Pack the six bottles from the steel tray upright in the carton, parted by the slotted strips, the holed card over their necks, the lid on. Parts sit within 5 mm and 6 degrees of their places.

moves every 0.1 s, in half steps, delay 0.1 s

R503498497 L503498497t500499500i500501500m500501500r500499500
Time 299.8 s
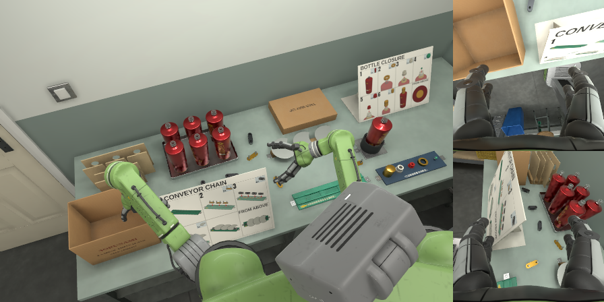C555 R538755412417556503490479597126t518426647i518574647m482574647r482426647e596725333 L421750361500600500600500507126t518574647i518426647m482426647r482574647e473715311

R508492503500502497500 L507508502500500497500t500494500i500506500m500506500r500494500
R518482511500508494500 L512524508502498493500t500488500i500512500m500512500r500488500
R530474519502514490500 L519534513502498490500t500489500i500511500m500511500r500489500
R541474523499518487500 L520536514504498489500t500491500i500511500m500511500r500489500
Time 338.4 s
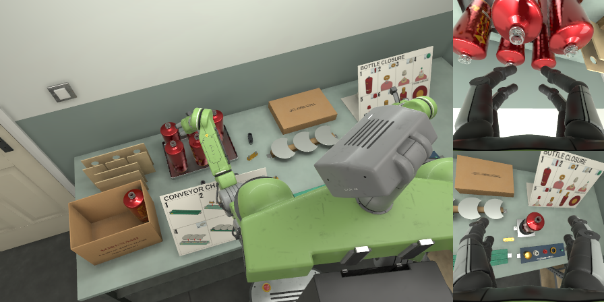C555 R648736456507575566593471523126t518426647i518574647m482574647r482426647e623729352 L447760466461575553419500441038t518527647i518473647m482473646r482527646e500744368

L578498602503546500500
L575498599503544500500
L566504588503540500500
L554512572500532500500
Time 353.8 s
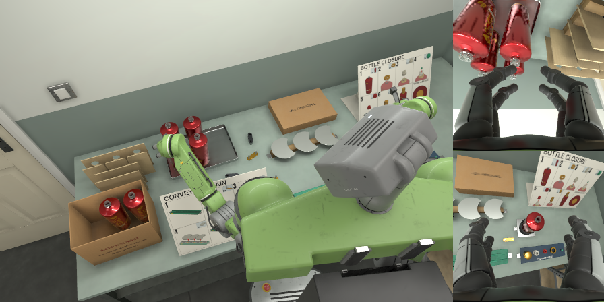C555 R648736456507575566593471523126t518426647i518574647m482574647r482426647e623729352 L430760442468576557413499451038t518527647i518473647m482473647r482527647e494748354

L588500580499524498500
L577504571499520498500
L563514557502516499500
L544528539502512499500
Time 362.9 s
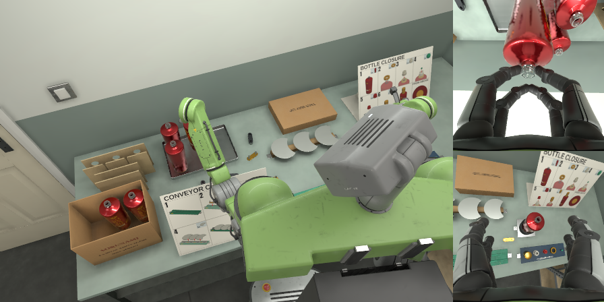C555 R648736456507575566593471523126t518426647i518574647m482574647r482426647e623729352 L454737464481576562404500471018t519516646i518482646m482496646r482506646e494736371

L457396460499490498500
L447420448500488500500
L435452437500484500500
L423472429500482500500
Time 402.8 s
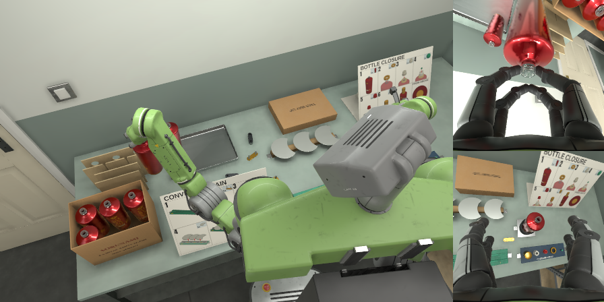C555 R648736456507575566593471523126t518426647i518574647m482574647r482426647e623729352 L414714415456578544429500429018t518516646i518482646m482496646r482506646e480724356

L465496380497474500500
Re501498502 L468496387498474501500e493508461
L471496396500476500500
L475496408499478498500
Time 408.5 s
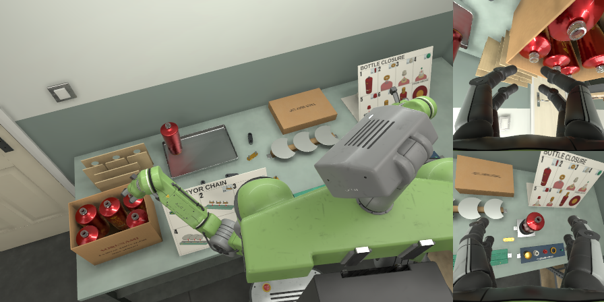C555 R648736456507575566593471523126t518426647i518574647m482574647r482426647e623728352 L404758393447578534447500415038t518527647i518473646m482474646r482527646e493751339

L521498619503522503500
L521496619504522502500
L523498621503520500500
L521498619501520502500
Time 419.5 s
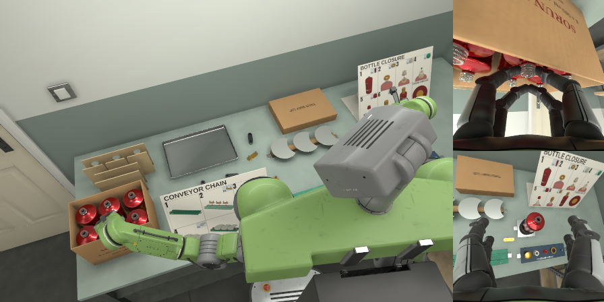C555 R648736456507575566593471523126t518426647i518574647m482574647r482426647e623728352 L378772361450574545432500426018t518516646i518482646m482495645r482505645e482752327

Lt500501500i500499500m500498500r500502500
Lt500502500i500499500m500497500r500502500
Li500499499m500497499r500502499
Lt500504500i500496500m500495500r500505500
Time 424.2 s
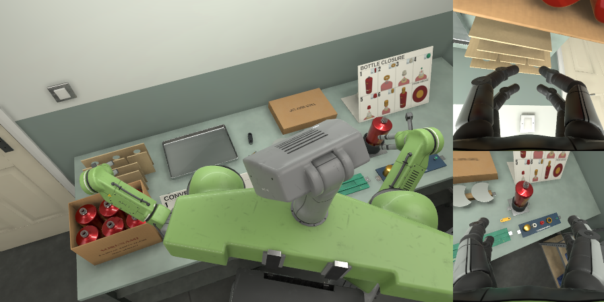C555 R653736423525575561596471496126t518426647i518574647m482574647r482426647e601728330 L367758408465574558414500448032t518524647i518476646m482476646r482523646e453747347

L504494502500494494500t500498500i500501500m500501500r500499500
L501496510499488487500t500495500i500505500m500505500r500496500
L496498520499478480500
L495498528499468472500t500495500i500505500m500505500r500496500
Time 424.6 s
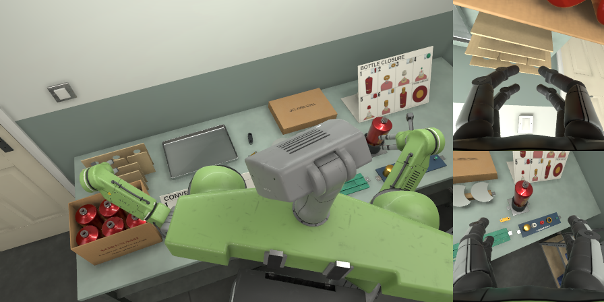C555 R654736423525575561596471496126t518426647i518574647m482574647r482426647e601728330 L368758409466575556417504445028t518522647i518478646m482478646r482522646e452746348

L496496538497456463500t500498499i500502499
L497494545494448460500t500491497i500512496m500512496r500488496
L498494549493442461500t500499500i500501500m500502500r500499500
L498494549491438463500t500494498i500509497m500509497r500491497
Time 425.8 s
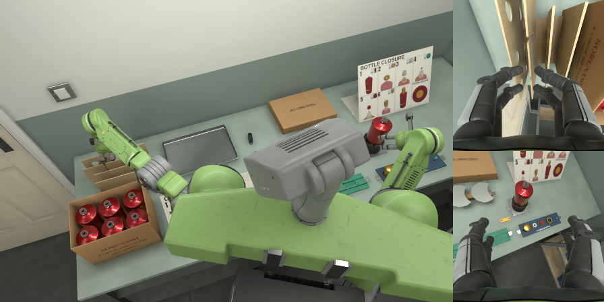C555 R654736423525575561596471496126t518426647i518574647m482574647r482426647e601728330 L365767435479597510524515404017t518517647i518483647m482483647r482517646e437715379

L501522502501494502500
L500506497501498502500
hold
hold
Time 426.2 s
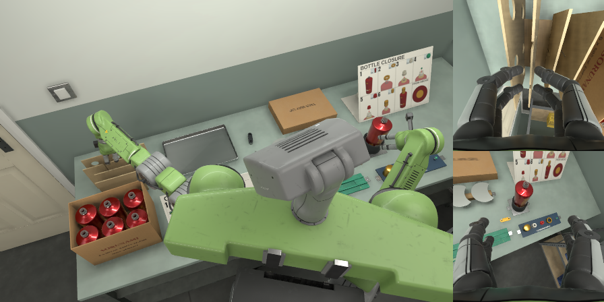C555 R654736423525575561596471496126t518426647i518574647m482574647r482426647e601728330 L365773436479598507532514406017t518517647i518483647m482483647r482517646e436714381

hold
hold
L506518498
L509538498
L509546498
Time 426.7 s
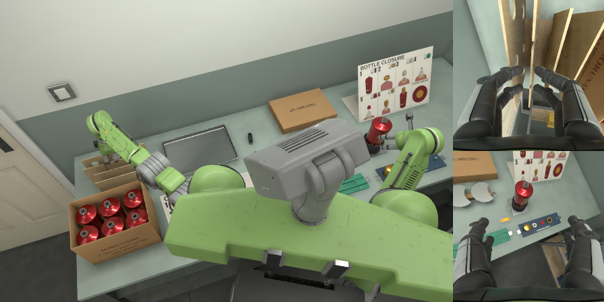C555 R654736423525575561596471496126t518426647i518574647m482574647r482426647e601728330 L365774436479597508532514406017t518517647i518483647m482483647r482517646e436715381

L504536499
L503522497
hold
hold
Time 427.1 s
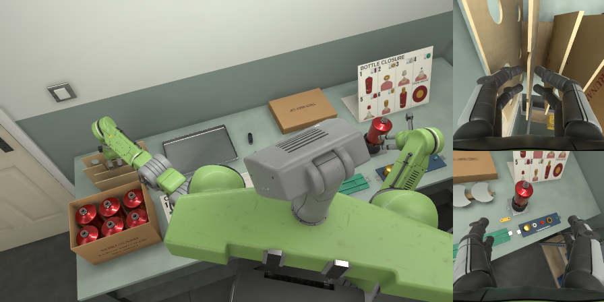C555 R654736423525575561596471496126t518426647i518574647m482574647r482426647e601728330 L366783437479598507532514406017t518517647i518483647m482483647r482517646e437718381

hold
hold
Lt500496500i500503500m500503500r500498500
Lt500494500i500505500m500505500r500496500
Lt500494500i500505500m500505500r500496500
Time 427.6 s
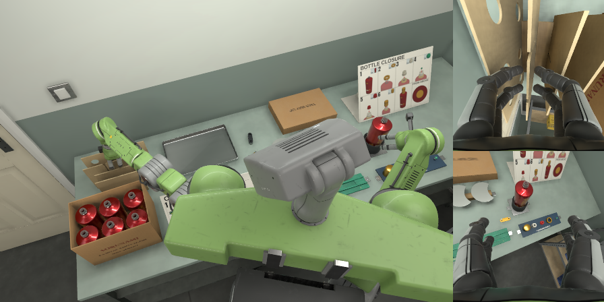C555 R654736423525575561596471496126t518426647i518574647m482574647r482426647e601728330 L366783436479598508532514406016t518516647i518484647m482483647r482517646e437718381

Lt500494500i500505500m500505500r500495500
Lt500494500i500505500m500505500r500495500
Lt500494500i500505500m500505500r500495500
Lt500499499i500503500m500501500r500495500
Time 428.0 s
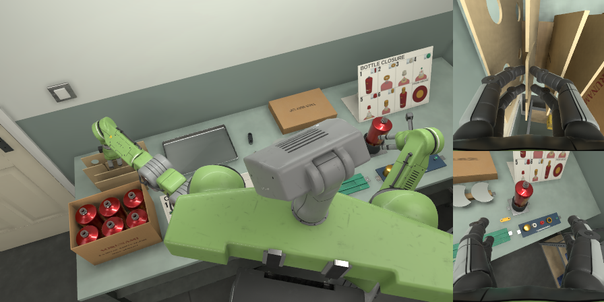C555 R654736423525575561596471496126t518426647i518574647m482574647r482426647e601728330 L366783437479598508532514406002t518508647i518490647m482489647r482511646e437718381

Li500500499r500495500
Lt501495498i500505498m500505498r500498499
Lt500489496i500512495m500513495r500491496
Lt500485494i500520491m500520491r500485492
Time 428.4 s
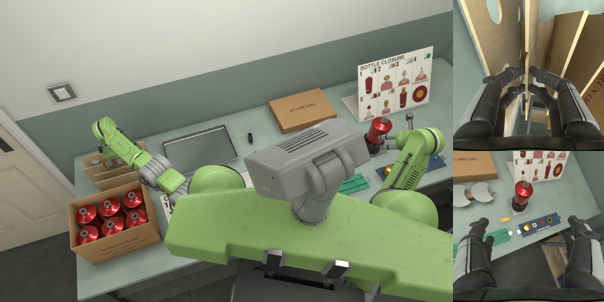C555 R654736423525575561596471496126t518426647i518574647m482574647r482426647e601728330 L366783436479598508531514406000t518507647i518491647m482490647r482507646e437718381

Lt500484492i500522489m500522489r500482490
hold
Lr500484491
Li500520490
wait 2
L500480497
L503460495
L514430488
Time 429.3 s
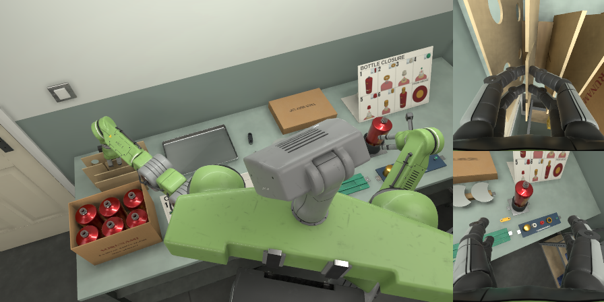C555 R654736423525575561596471496126t518426647i518574647m482574647r482426647e601728330 L365780437479598508531514406000t518506647i518492647m482491647r482506645e437717381

L527404479e518504487
L538378470
L541366465
L529372475
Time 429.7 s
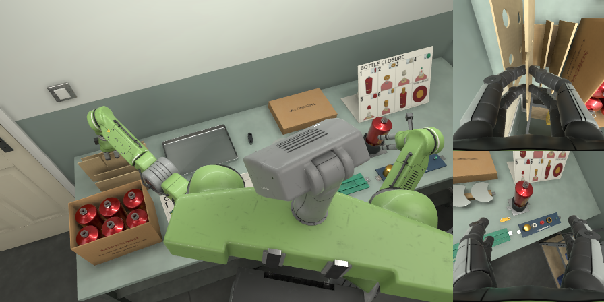C555 R654736423525575561596471496126t518426647i518574647m482574647r482426647e601728330 L371760432478597508531515406000t518506647i518492647m482492646r482506646e440718378

L512388487
L502418496
L499444498
L502472499
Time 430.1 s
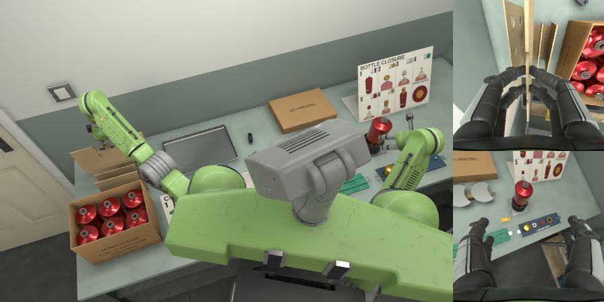C555 R654736423525575561596471496126t518426647i518574647m482574647r482426647e601728330 L373740430479597508531515406000t518506647i518492647m482492646r482507646e441708377

Lm500519491r500483491
hold
hold
hold
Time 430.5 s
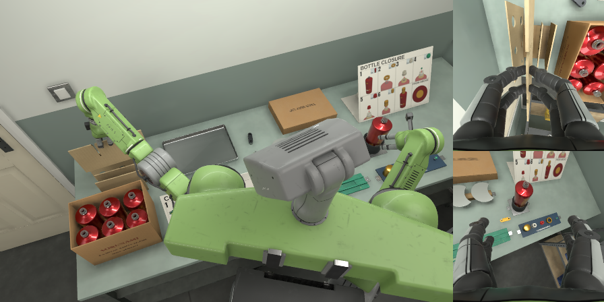C555 R654736423525575561596471496126t518426647i518574647m482574647r482426647e601728330 L373738430479597508532514406000t518506647i518492647m482492646r482506646e440705378

hold
R500494497 L500492497
R500482497e500482500 L500480497e498484501
R502466499e500464500 L502462496e500468500
R503452497e501454502 L503448497e500454500
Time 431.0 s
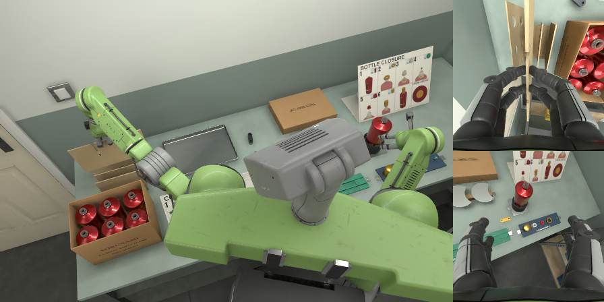C555 R653735423525575561596471496126t518426647i518574647m482574647r482426647e601727330 L373736430479598507532514406000t518506647i518492647m482492646r482506646e440704378

R503446495e504454505 L505444496e500448503
R502444496e504452505 L503442497e500448503
R502450499e503454503 L503450497e498452501
R502464499e499458498 L502464499e500462500
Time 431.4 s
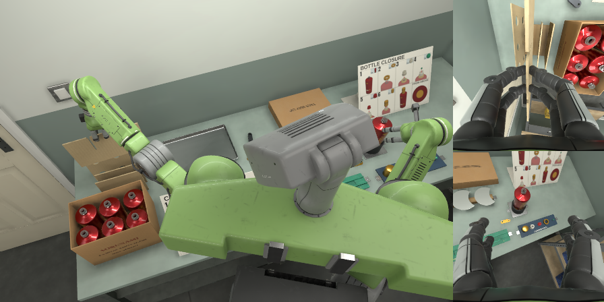C555 R654724423525575561596471496126t518426647i518574647m482574647r482426647e601717331 L373725430479597508531514406000t518506647i518492647m482492646r482506646e440693378

R503482497e496470495 L502480499e500478500
Le500494500
L502498496
hold
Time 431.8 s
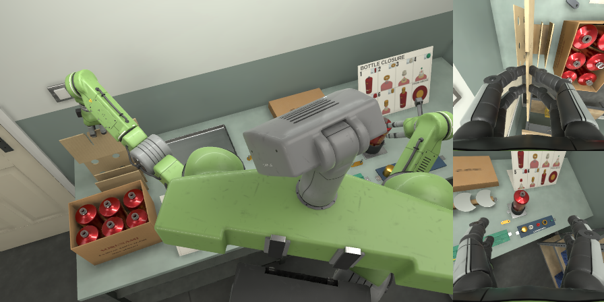C555 R654719423525575561596471496126t518426647i518574647m482574647r482426647e601711330 L373721430479598508532514406000t518506647i518492647m482492646r482506646e440688378

hold
hold
B502495509
B507484525
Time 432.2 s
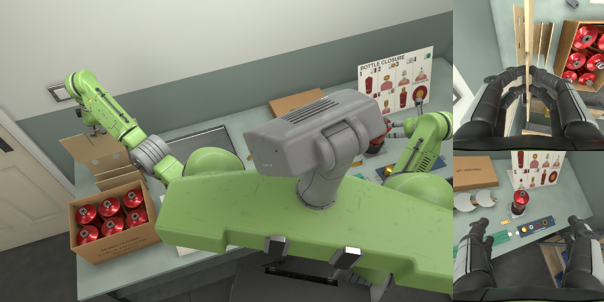C555 R654719423525575561596471496126t518426647i518574647m482574647r482426647e601711330 L373721430479598508532514406000t518506647i518492647m482492646r482506646e440688378

Li501521489m501519490 B513473541
B515469547
B513473541
B508483525
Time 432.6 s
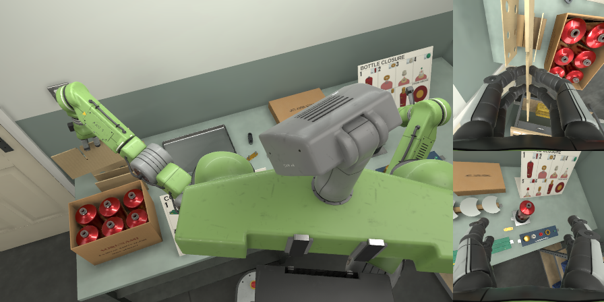C555 R651719439518575563596471507126t518426647i518574647m482574647r482426647e608711339 L371720414478597505542514410000t518506647i518492647m482492646r482507646e443689371

hold
hold
hold
hold
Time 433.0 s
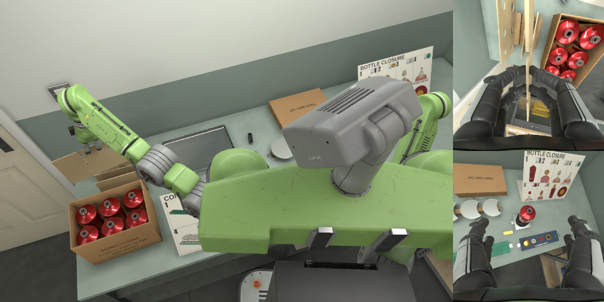C555 R650719443516575564595471510126t518426647i518574647m482574647r482426647e610711343 L372720410478597505544514412000t518506647i518492647m482492646r482507646e445688368

hold
hold
hold
hold
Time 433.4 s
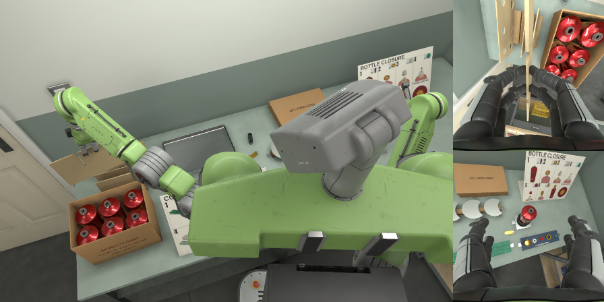C555 R649719443516575564595471510126t518426647i518574647m482574647r482426647e610711344 L371720410478597505545514412000t518506647i518492647m482492646r482507646e445688368

hold
hold
L500500482
L505498466499502498500
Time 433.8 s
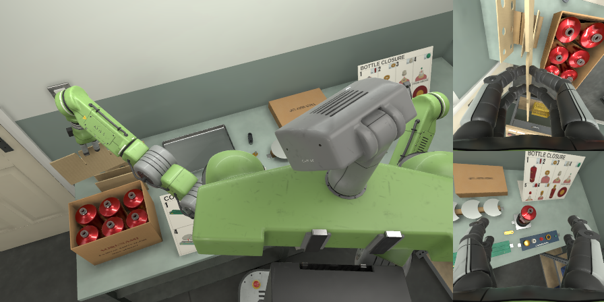C555 R649719443516575564595471510126t518426647i518574647m482574647r482426647e610711343 L371721410478598505545514412000t518506647i518492647m482492646r482507646e445688368

R507502499 L511496443496506495500
L514496419495508494500
L513496393495508491500
L511498379495510491500
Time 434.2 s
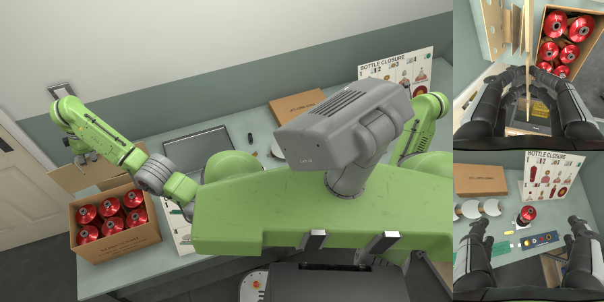C555 R650720443516575564595471510126t518426647i518574647m482574647r482426647e610711344 L373720397481598503541511410000t518506647i518492647m482492646r482507646e446690362

L510506383494510490500
L509514400495508491500
L508526430496506493500t499485493i501521489m501519491r501482491
L509532455496504495500
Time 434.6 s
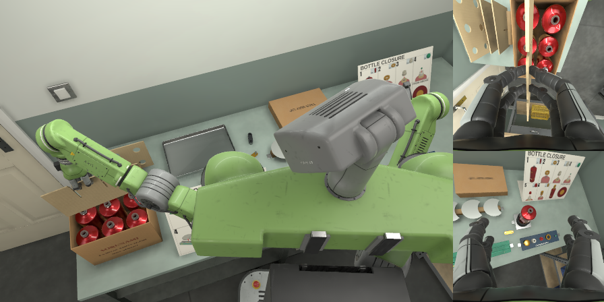C555 R649719443516575564595471510126t518426647i518574647m482574647r482426647e610711343 L374722375487599502536506407000t518506647i518492647m482492646r482507646e448692351

L507522478
L503508492
hold
hold
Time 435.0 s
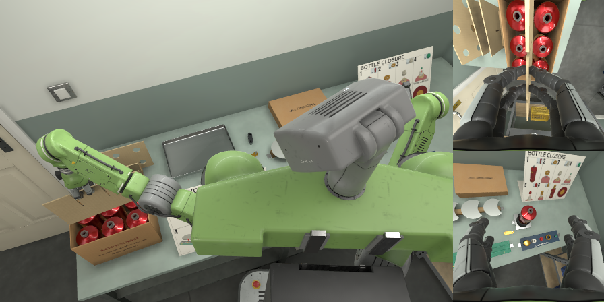C555 R650720443516575564595471510126t518426647i518574647m482574647r482426647e610711344 L375727371488599500535504406000t518506647i518492647m482492646r482506646e449695348

Le507468496
hold
hold
hold
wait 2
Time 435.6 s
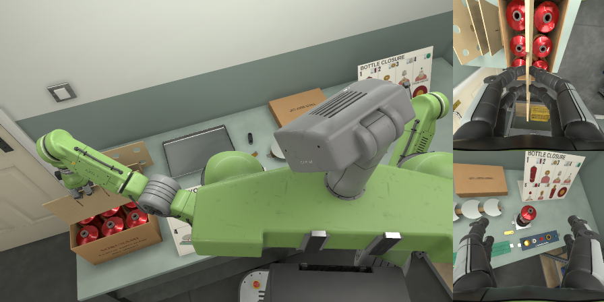C555 R650719443516575564595471510126t518426647i518574647m482574647r482426647e610711344 L375727371488599500535504406000t518506647i518492647m482492646r482506646e449695348

hold
L503498497
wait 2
L502512496504502499500
L500526494507504499500e503514492
L495530491e502514490
L489522491501502502500
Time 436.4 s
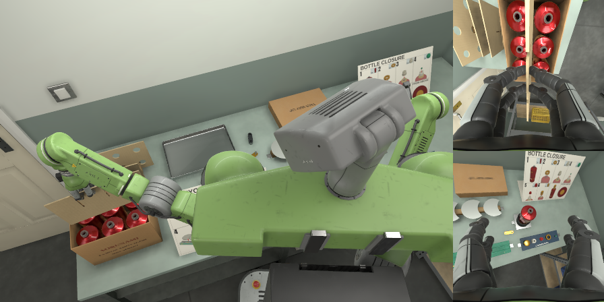C555 R650719443516575564595471510126t518426647i518574647m482574647r482426647e610711344 L375729371489599503533506406000t518506647i518492647m482492646r482506646e449697347

L491514492500500503500
L493510495498500507500
L504512499498500510500
L513514502496500511500
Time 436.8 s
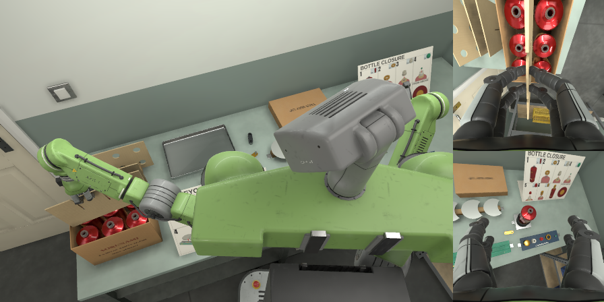C555 R650719443516575564595471510126t518426647i518574647m482574647r482426647e610711344 L373733370487599503533507406000t518506647i518492646m482492647r482507646e449699347

L517516501495500512500
L515516503495500512500
L510522499
L504528499
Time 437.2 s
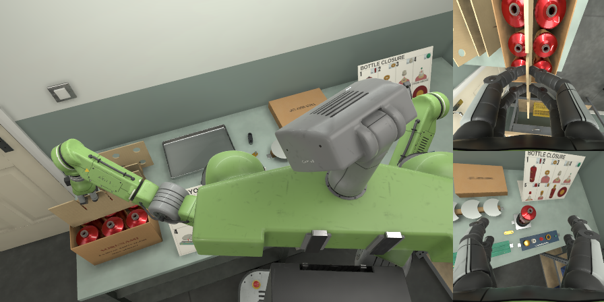C555 R650719443516575564595471510126t518426647i518574647m482574647r482426647e610711344 L375737371480598500532507406000t518506647i518492646m482492647r482507646e454705347

L500536497500500500500
L499538498502500499500
L499548496
L500556497
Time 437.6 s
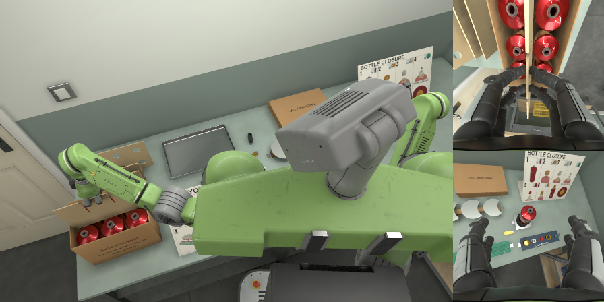C555 R650719443516575564595471510126t518426647i518574647m482574647r482426647e610711344 L376743371480598500532507406000t518506647i518492646m482492647r482507646e456709346

L500566497
L500572497
L499576496
L497576497
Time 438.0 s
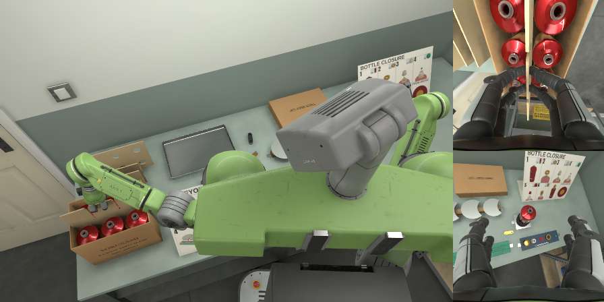C555 R650720443516575564595471510126t518426647i518574647m482574647r482426647e610711344 L376754371481598500532507406000t518506647i518492646m482492647r482507646e458715346

L497570497
L500562497t500485493i501521490m501519490r501481490
L500554497
L502546499
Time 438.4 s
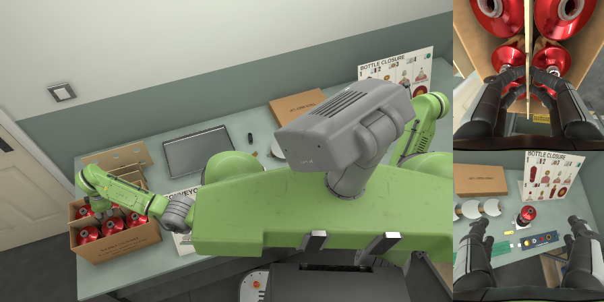C555 R649719443516575564595471510126t518426647i518574647m482574647r482426647e610711344 L376771371481598500532506406000t518506647i518492646m482492647r482507646e459721345

L500528497
L497512497
hold
hold
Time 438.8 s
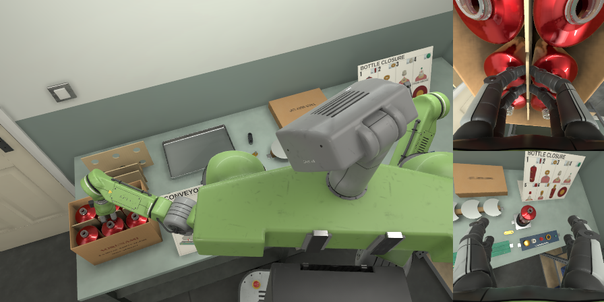C555 R650720443516575564595471510126t518426647i518574647m482574647r482426647e610711344 L376777371481598500532507406000t518506647i518492647m482492647r482507646e460724345

L500500497500500500500
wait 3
Lt500487494i501518491m501516492r501484491
L497498497500500503500t500495498i500508497m500507497r500493497
Lt500501500i500499500m500499500r500501500
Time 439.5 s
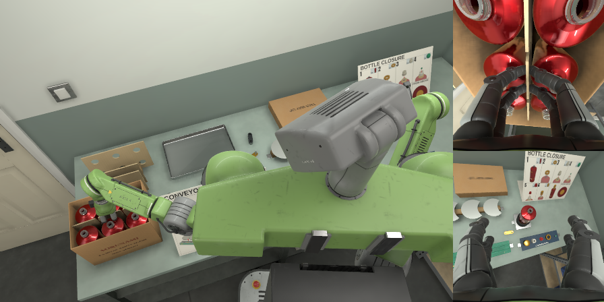C555 R650719443516575564595471510126t518426647i518574647m482574647r482426647e610711344 L376778371481598500532507406000t518506647i518492647m482492647r482507646e460724345

L497496497t500501500r500501500
L497482497t500502500i500499500m500499500r500501500
L499464498t500502500i500498500m500498500r500502500
L500440503t500505500i500496500m500496500r500504500
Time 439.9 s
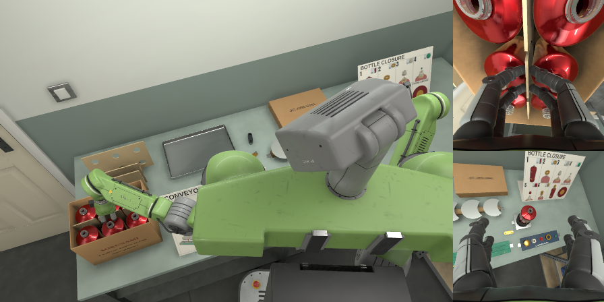C555 R650719443516575564595471510126t518426647i518574647m482574647r482426647e610711344 L376776371480598500532507405003t518508647i518489647m482490647r482509646e461723345

L502426511t500509500i500492500m500492500r500509500
L501434531501500502500t500507499i500495499m500494499r500507500
L499454557503500503500r500504500
L497476585502498506500m500499500
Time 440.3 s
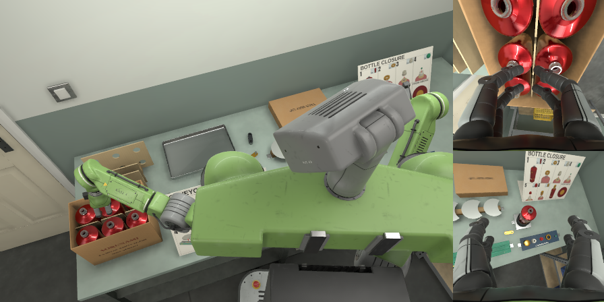C555 R649719443516575564595471510126t518426647i518574647m482574647r482426647e610711344 L375764374479598501532508406016t518516647i518484647m482484647r482516646e459719347

L495492607502498509500
L493504620504500510500
L493510623504500510500
L495530605504500510500
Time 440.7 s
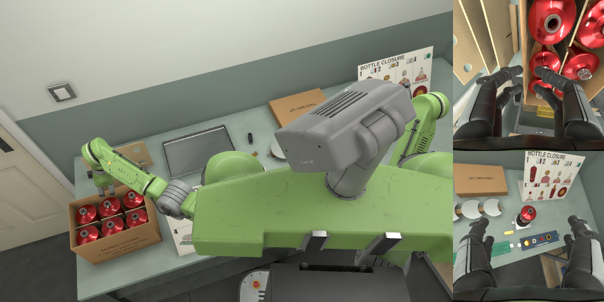C555 R650719443516575564595471510126t518426647i518574647m482574647r482426647e610711344 L374761395474597502532510406018t518517646i518483646m482483647r482517646e456715356

L497548582502500509500
L501556552502500506500
L499544530
L501528510503500503500
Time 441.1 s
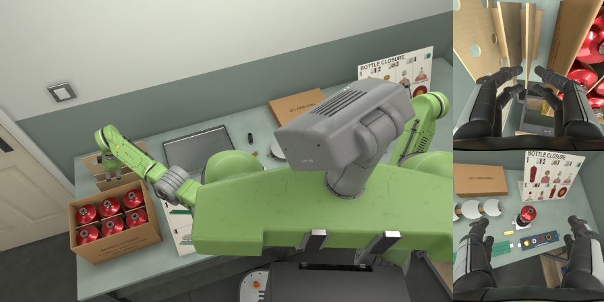C555 R650719443516575564595471510126t518426647i518574647m482574647r482426647e610711343 L373770414470595502532512406018t518517646i518483646m482483647r482517646e454713366

hold
hold
hold
hold
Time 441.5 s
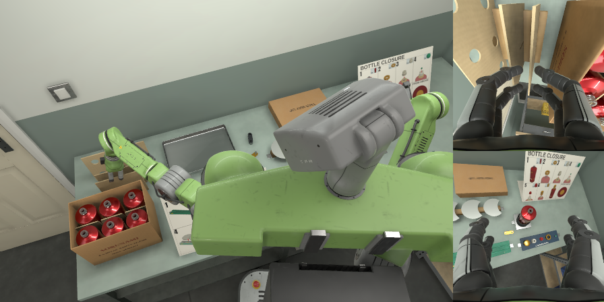C555 R650719443516575564595471510126t518426647i518574647m482574647r482426647e610711343 L372774415468595503532514406018t518517646i518483646m482483647r482517646e454714367

hold
hold
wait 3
L502516499
L502534499
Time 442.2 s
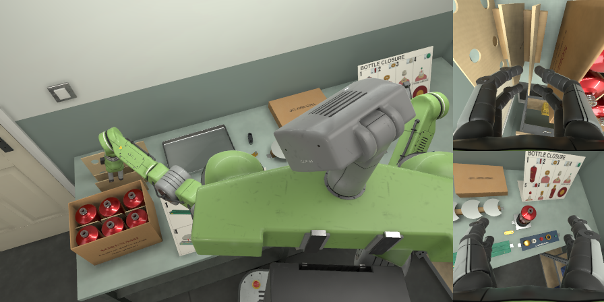C555 R650719443516575564595471510126t518426647i518574647m482574647r482426647e610711343 L372774415468595503532514406018t518517646i518483646m482483647r482517646e454714367

L503542497
L502534499
L503522497
hold
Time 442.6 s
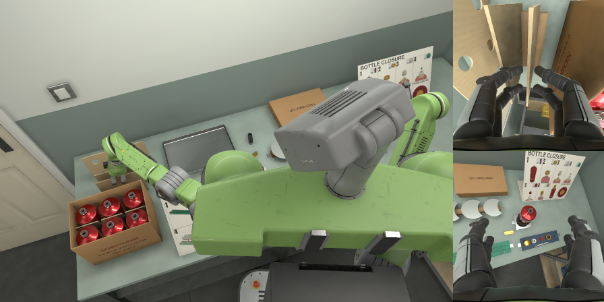C555 R649719443516575564595471510126t518426647i518574647m482574647r482426647e610711343 L372782415469595503532514406018t518517646i518483646m482483647r482517646e454715367

hold
hold
hold
Lt500498500i500502500m500503499r500498500
Lt500496500i500504500m500505499r500495500
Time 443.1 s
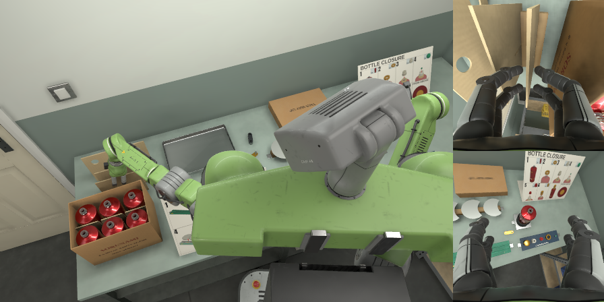C555 R650719443516575564595471510126t518426647i518574647m482574647r482426647e610711343 L373783415468595503532514406018t518517646i518483646m482483647r482517646e454716367

Lt500496500m500505500
Lt500496500i500504500m500504500r500495500
Lt500496500i500504500m500504500r500495500
Lt500496500i500504500m500505500r500495500
